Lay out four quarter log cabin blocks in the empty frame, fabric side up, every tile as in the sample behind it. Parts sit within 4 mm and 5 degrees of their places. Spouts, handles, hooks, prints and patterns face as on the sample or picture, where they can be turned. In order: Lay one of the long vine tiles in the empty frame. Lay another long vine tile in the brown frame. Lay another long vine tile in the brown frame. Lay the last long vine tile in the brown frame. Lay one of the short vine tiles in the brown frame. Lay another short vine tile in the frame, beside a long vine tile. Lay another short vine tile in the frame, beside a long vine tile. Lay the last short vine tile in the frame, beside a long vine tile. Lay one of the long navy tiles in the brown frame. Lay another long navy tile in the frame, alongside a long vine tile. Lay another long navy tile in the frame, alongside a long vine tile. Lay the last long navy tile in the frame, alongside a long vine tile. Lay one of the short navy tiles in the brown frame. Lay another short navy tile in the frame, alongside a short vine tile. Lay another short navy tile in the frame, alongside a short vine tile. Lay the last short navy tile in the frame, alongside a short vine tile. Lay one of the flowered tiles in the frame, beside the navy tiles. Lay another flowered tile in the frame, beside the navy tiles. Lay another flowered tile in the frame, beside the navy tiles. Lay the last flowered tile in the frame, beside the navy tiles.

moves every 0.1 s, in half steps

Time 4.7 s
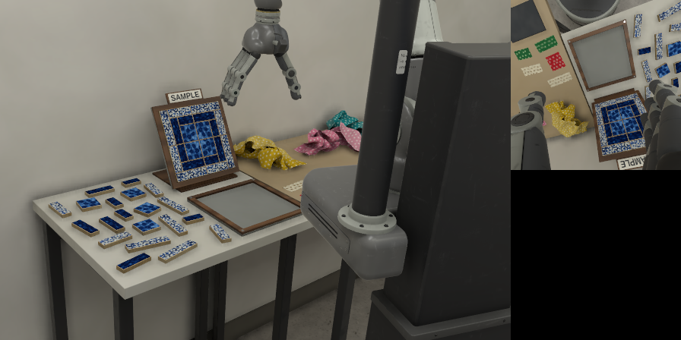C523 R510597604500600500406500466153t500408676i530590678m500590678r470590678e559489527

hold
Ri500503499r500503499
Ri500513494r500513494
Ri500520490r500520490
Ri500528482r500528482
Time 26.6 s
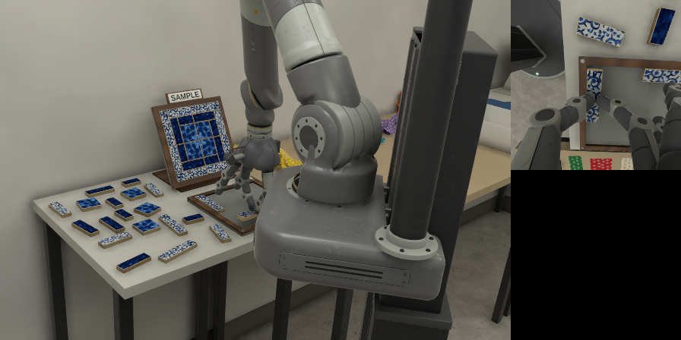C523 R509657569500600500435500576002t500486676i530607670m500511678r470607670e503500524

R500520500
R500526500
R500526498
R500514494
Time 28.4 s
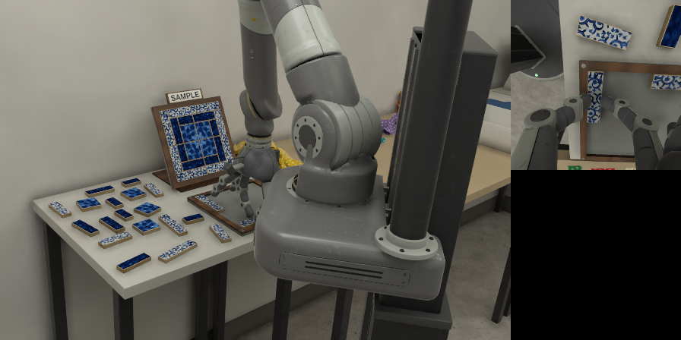C523 R509662568500600500435500576013t500481676i530624657m500517678r470624657e503503528

R494472494500498500500e491484470
R483472485
R461478468500494500500
R436484447500490500500
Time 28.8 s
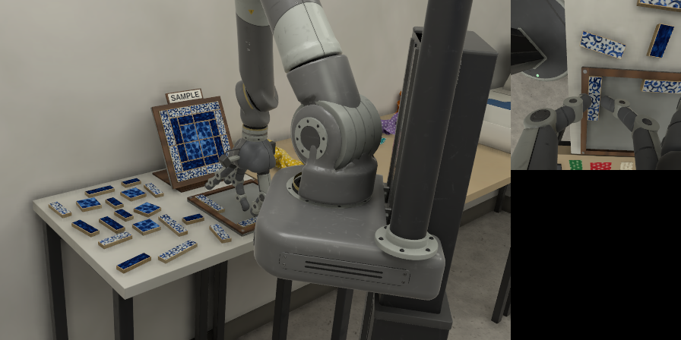C523 R504656564500600500434500575013t500481676i530625657m500517678r470625657e501499520

R421492431500490498500
R415496426500488500500
R413500426500488500500
R415500426498488500500
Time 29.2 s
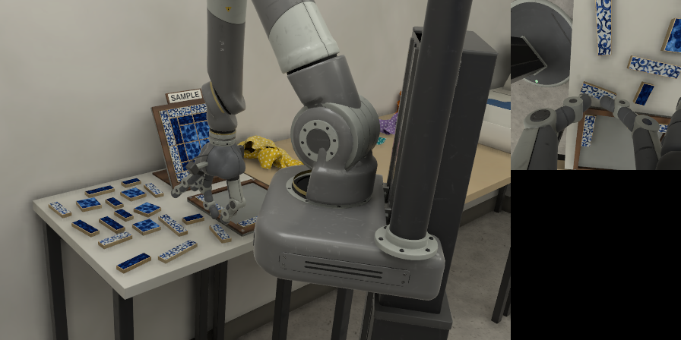C523 R486655548500600501427500569013t500481676i530625657m500517678r470625657e493496507

R417506428498488500500
R419516432500488502500
R433526443500490502500
R458532464498494500500
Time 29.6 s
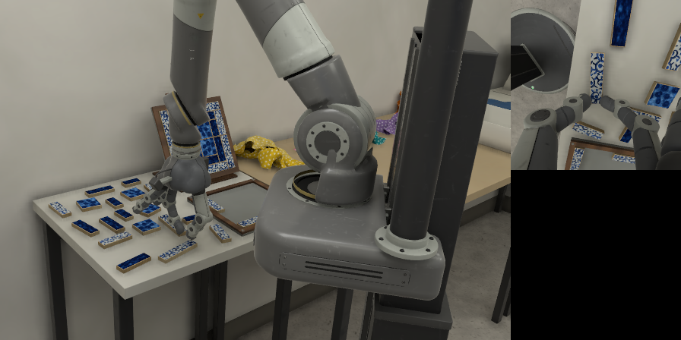C523 R468659533501600501422500562013t500481676i530625657m500517678r470625657e484499497

R477530481
R492524494
R500516500500500502500
hold
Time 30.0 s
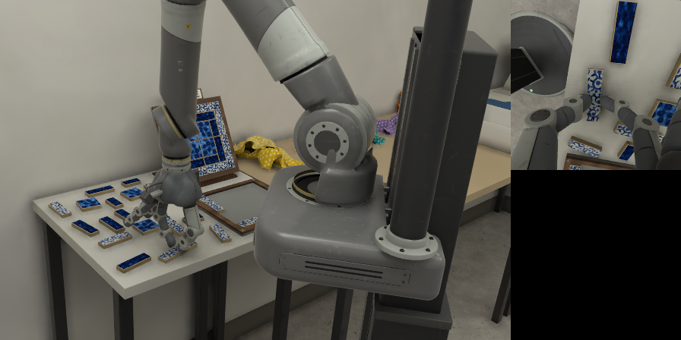C523 R465664530501600500421501561013t500481676i530625657m500517678r470625657e480502500

hold
hold
Rt500504500m500496500
hold
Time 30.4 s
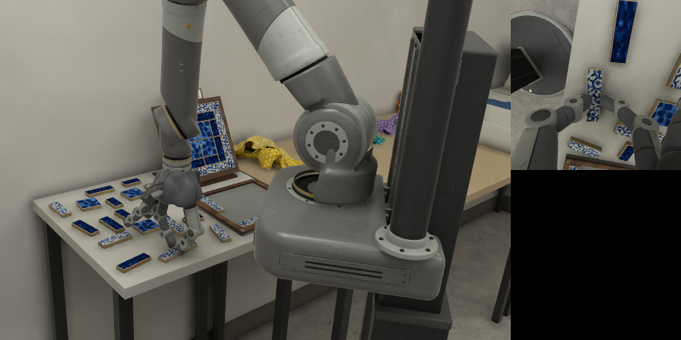C523 R465664531500600500421500561010t500482676i530625657m500515678r470625657e480502500

Rt500504500m500495500
Rt500504500m500495500
Rt500504500m500495500
Rt500504500m500495500
Rt500501500m500499500
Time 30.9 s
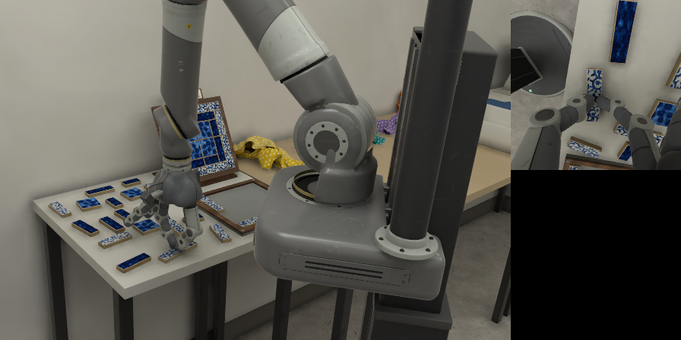C523 R465664530500600500421500561002t500486676i530625657m500511679r470625657e481502500

Rt500503498i500498502m500494497r500498502
R500494500i500494505r500494505
R500482500i500493506r500493506
R506472506500504500500i500493506r500493506
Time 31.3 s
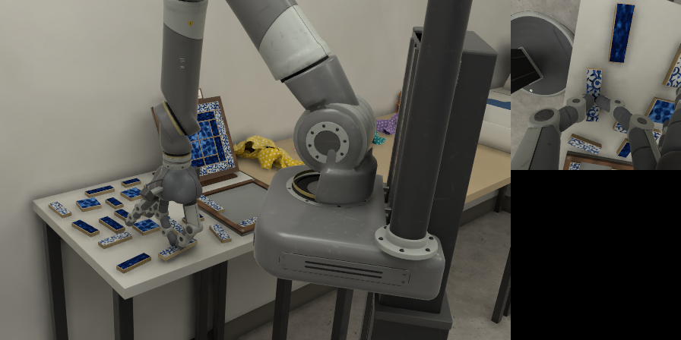C523 R466662531500600500421500562002t500485676i530619662m500510678r470619662e482501499

R517472517500512500500i500493505r500493505
R534478537500526500500i500495504r500495504
R555484560500544500500
R569490575500556500500i500496502r500496502e513502531
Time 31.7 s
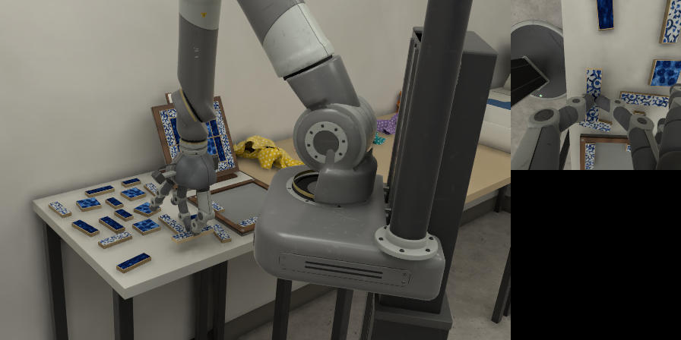C523 R475657541500600500440500580002t500485676i530614666m500510678r470614666e486498500

R578496581500560500500i500499501r500499501e508510540
R578500581500560500500i500499501r500499501e506514546
R576500583500560500500i500497502r500497502e506516548
R578502583502562498500i500501499r500501499e504520548
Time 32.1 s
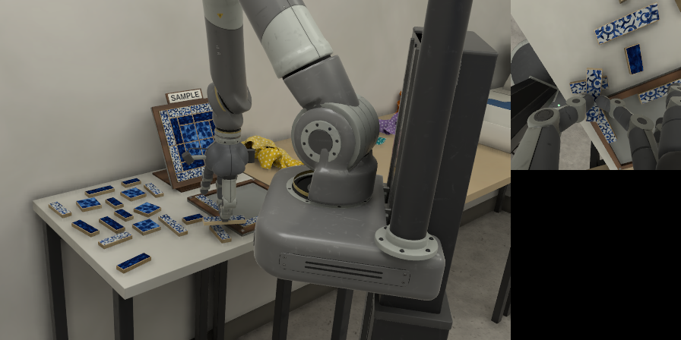C523 R492657559499600500483500599002t500485676i530611668m500510678r470611668e488501510

R578500581502562498500e502524548
R578500581500560500500i500500499r500500499e498528550
R578500581502560500500e498532552
R576500581502560498500i500496502r500496502
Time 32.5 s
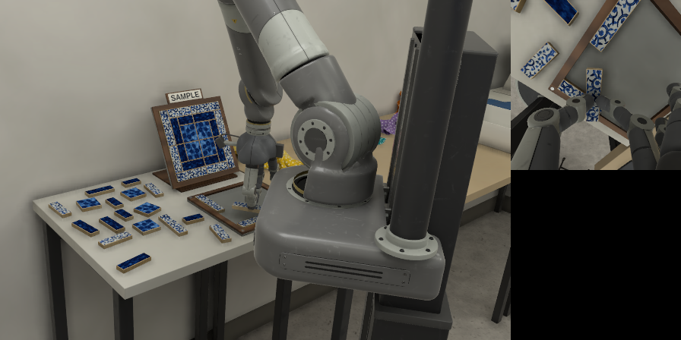C523 R510657577500600500531500595002t500485676i530610668m500510678r470610668e488507522

R576500581502560498500i500496503r500496503
R576500579502558500500
R571500575502556500500
R559500561502546500500
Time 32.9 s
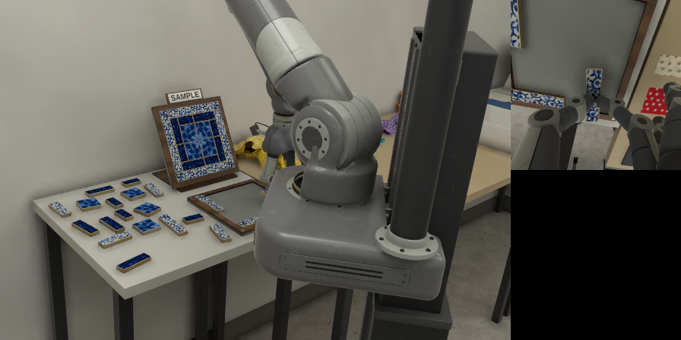C523 R526657595500600500569500573002t500485676i530607670m500510678r470607670e489517534

R538500540500530500500
R519500521500516500500
R506500506
hold
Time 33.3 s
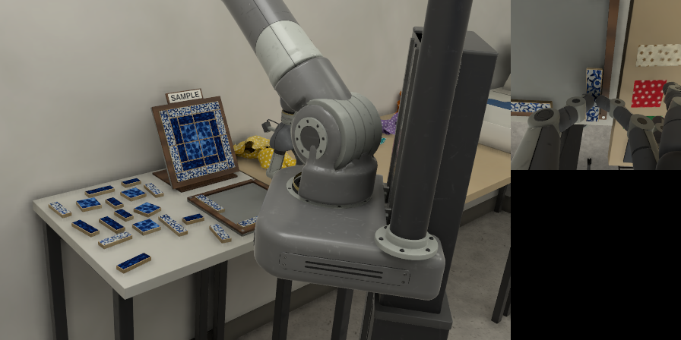C523 R530657599500600499576500565002t500485676i530607670m500510678r470607670e490521539

hold
hold
R500510502
R502520502502500500500
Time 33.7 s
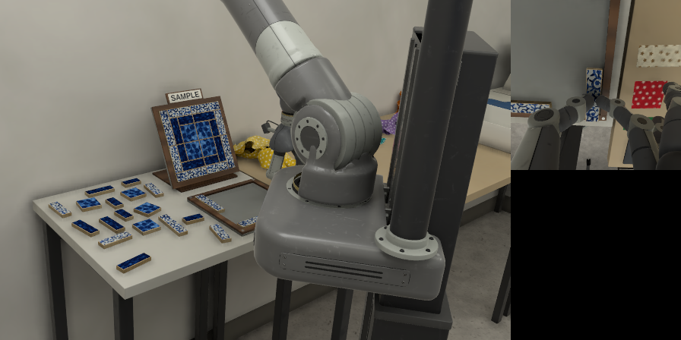C523 R530659599500600500576500565002t500485676i530607670m500510678r470607670e490521539

R502524502
R502524500
R506516500
R510504500
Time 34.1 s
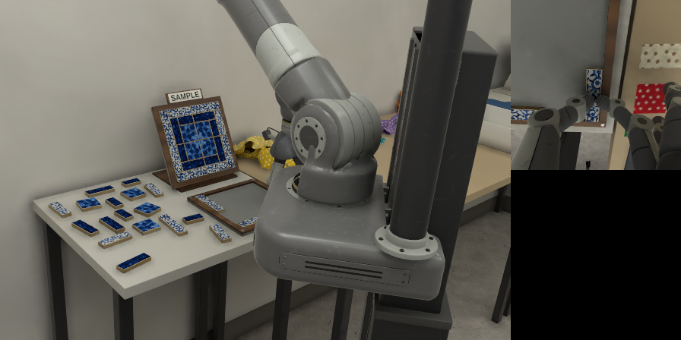C523 R531663599500600501576499565002t500485676i530607670m500510678r470607670e490524542

hold
hold
R502500500
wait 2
Rt500502499i500504497m500498499r500504497
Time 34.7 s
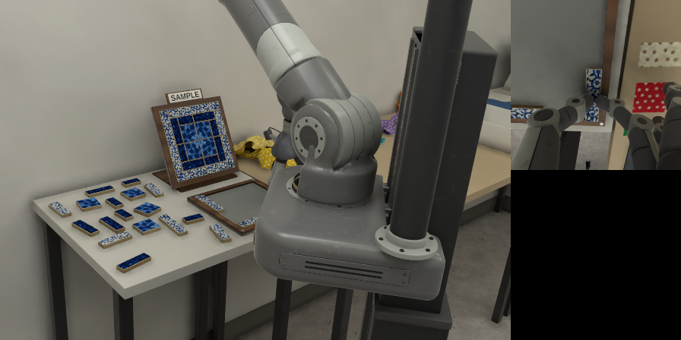C523 R531663599500600501576500565002t500484676i530607670m500510678r470607670e491523542

Rt500499500i500512491m500503500r500512491
Rt500497500i500515489m500507500r500515489
Rt500496500i500514489r500514489
hold
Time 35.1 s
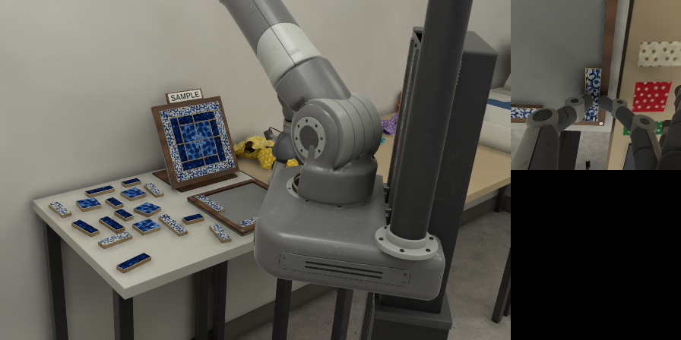C523 R532663599500600501576499565007t500483676i530619662m500513678r470619662e491523542

Rt500498500
hold
R500498500
R500486500
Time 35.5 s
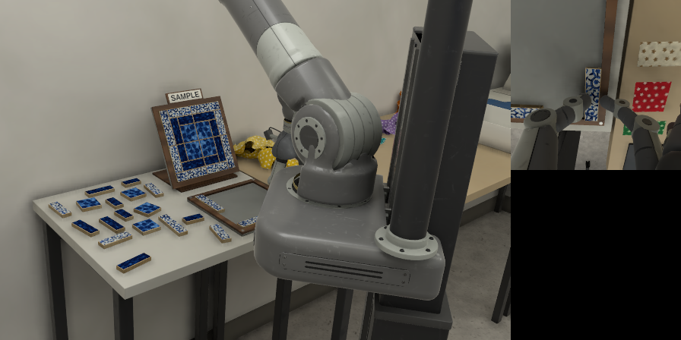C523 R532662599500600501576499565013t500481676i530624657m500517678r470624657e491523542

R498474498
R486472493
R469474483498502500500
R443480468
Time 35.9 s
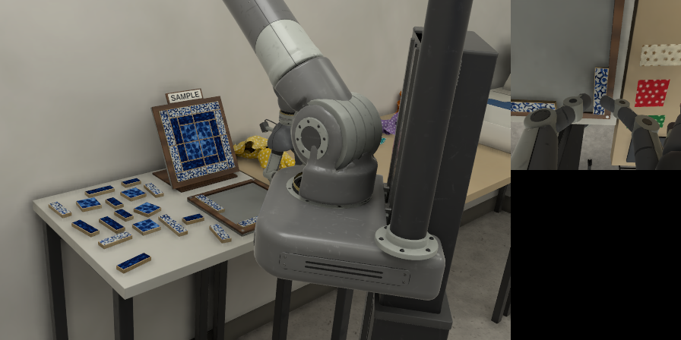C523 R527656596500600500577500564013t500481676i530624657m500517678r470624657e489519537

R416488456
R404494450500502500500
R402500448
R402500448
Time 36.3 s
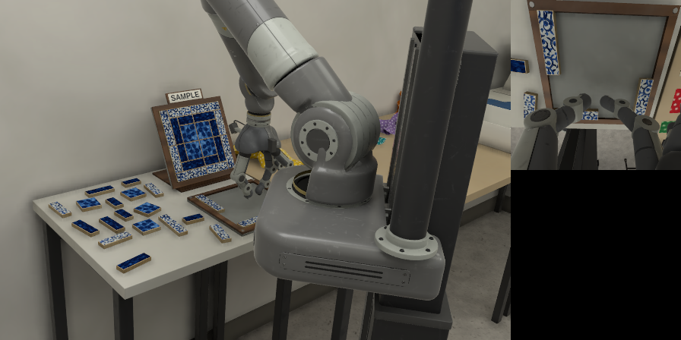C523 R505655585500600501577500563013t500481676i530624657m500517678r470624657e480515523

R402500448500502500500e453498430
R400500446
R400502446498502500500
R402500448
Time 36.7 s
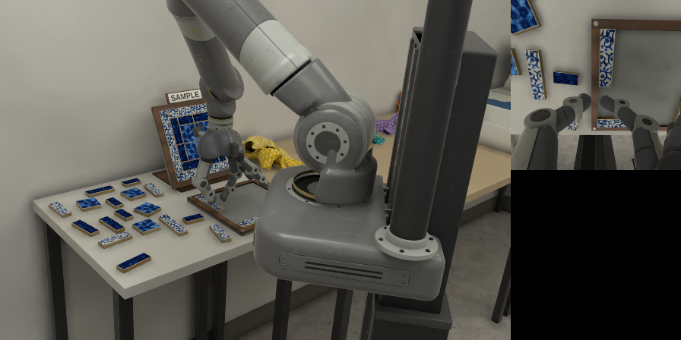C523 R483655573501600500579499562013t500481676i530624657m500517678r470624657e470515507

R402502448
R406510450500502502500
R416522456
R439530469
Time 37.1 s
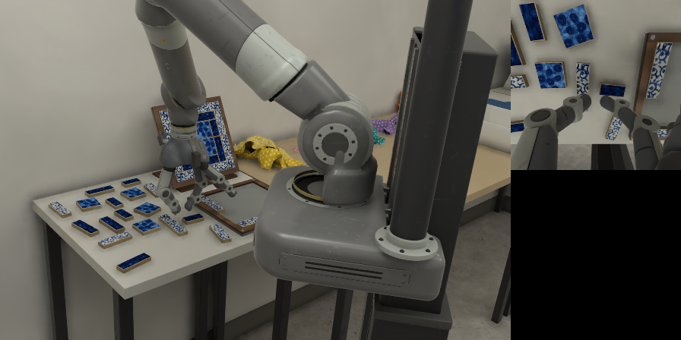C523 R463659563500600500579500561013t500481676i530624657m500517678r470624657e463518494

R463534480
R484528493
R496520498
R500510500
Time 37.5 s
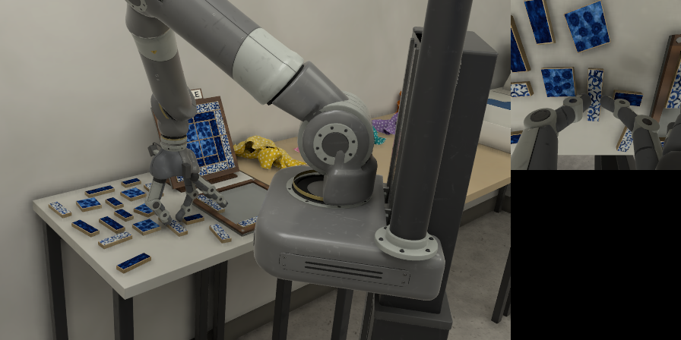C523 R460664561500600500579500561013t500481676i530624657m500517678r470624657e459522494

hold
hold
Rt500504500m500497500
Rt500505500m500496500
Rt500505500m500496500
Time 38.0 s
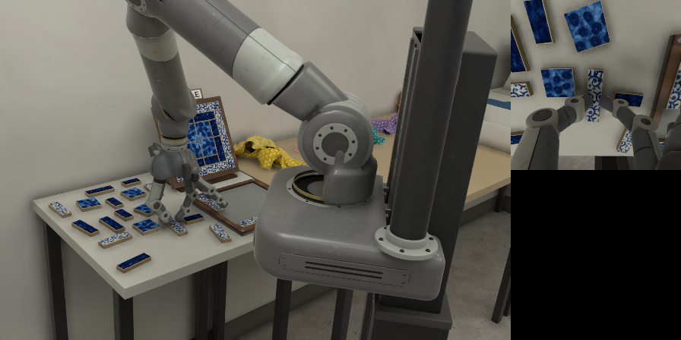C523 R460664561500600500579500561008t500484676i530624657m500514678r470624657e459522494

Rt500505500m500496500
Rt500505500m500496500
Rt500505500m500496500
Rt500501500m500499500
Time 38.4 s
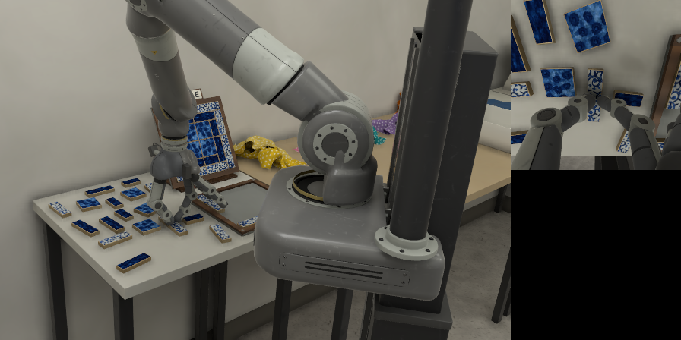C523 R460664561500600500579500561002t500487676i530624657m500512679r470624657e460522494

R500488500t500503498i500497503m500495497r500497503
R502476502500502500500i500494505m500494497r500494505
R511470512500510500500i500493506r500493506
R521472527500522500500i500492506r500492506
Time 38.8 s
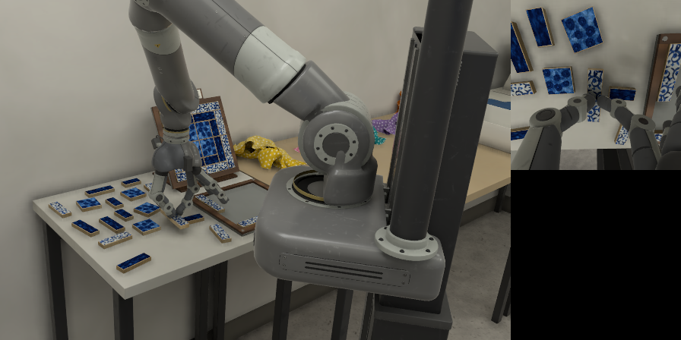C523 R461660562500600500581500558002t500487676i530620661m500512678r470620661e461520493

R538482554498542500500i500492506r500492506
R555490578498560500500i500492506r500492506
R564494591500568500500i500492505r500492505
R568498593500570500500e489550563
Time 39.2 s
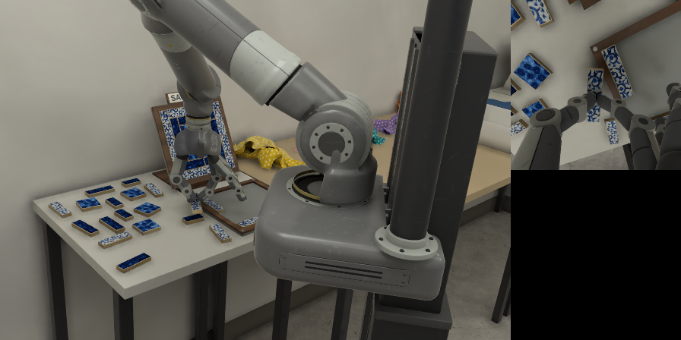C523 R474657580500600500599500513002t500487676i530609669m500512678r470609669e460525502

R568500593500570500500e493554568
R566500593502570500500
R568498591502572500500
R566500589500570500500
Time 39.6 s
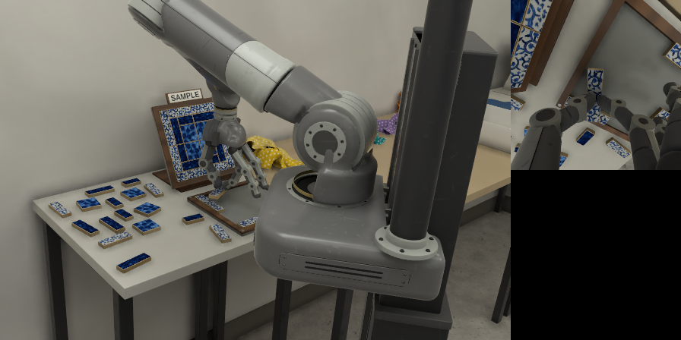C523 R489657601500600500591500458002t500487676i530607670m500512678r470607670e460537518

R564500587500566500500
R560502581502562500500
R543502558502546500500
R523500533502526500500
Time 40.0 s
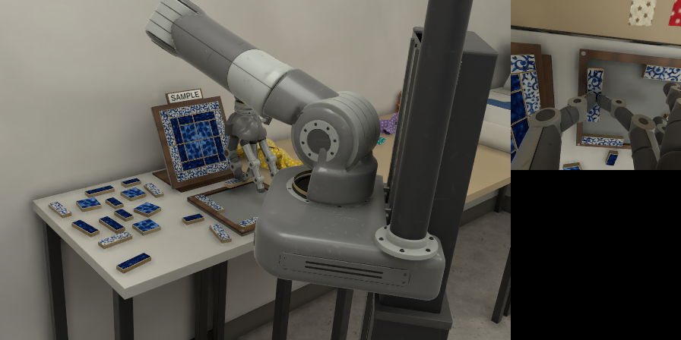C523 R500657616500600499567500426002t500487676i530607670m500512678r470607670e465547533

R509500514502510500500i500499501r500499501
R502500504502502500500
hold
hold
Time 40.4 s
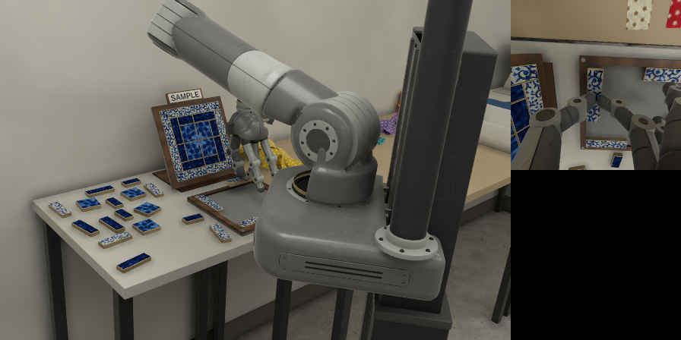C523 R501657617500600500565500424002t500487676i530606670m500512678r470606670e465548534

R500510500
R502520500
R502524500
R500524500
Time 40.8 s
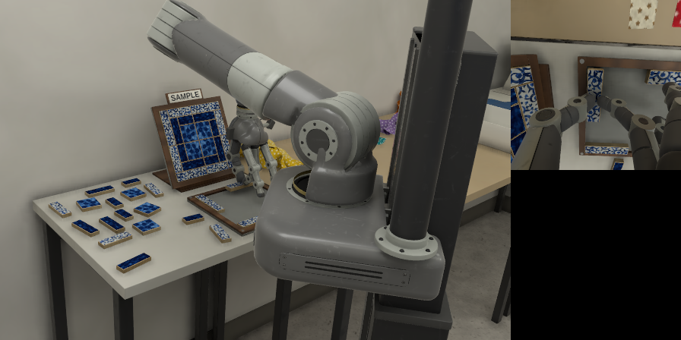C523 R501661617500600500565500424002t500487676i530606670m500512678r470606670e465550535

R500514504
R500504510
R502500508
hold
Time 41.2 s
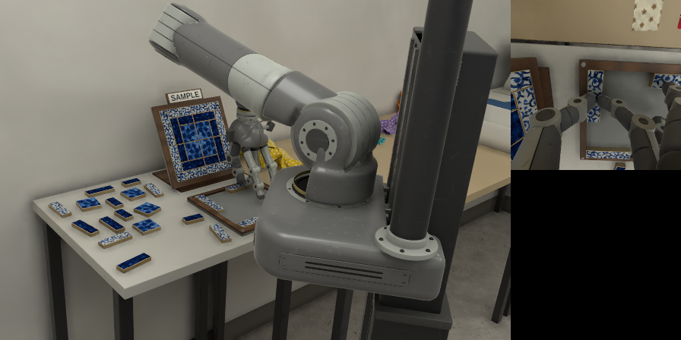C523 R501663619500600500565500424002t500487676i530606670m500512678r470606670e466552537

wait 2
Ri500502499m500495498r500502499
Rt500499500i500509494m500499499r500509494
Rt500495500i500515489m500503500r500515489
Rt500494500i500515488m500504500r500515488
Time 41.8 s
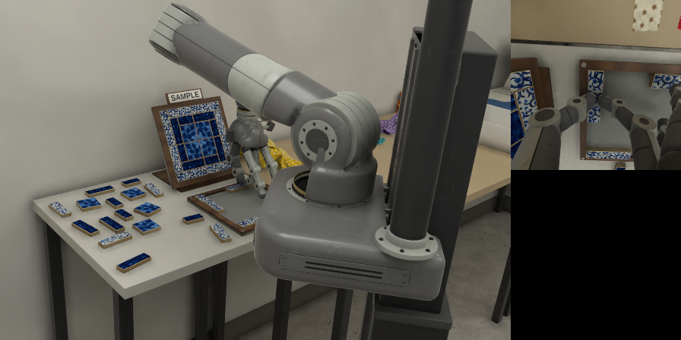C523 R501663619500600500565500424005t500485676i530616664m500514678r470616664e466552537

Ri500511491m500505500r500511491
Ri500506495m500503500r500506495
hold
hold
R500492500
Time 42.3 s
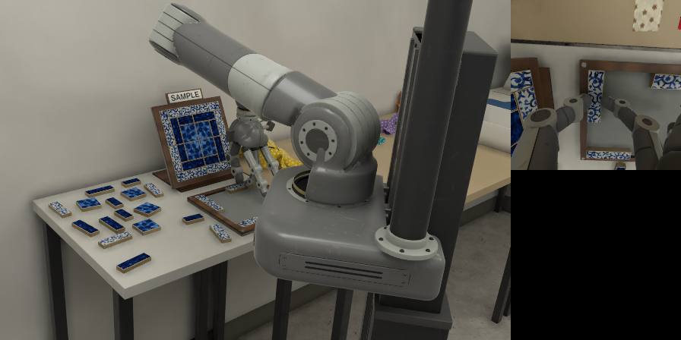C523 R501663619500600500565500424013t500481676i530625657m500517678r470625657e466552537

R500480500
R498472492500496500500
R495472476500488500500
R492476450500472500500
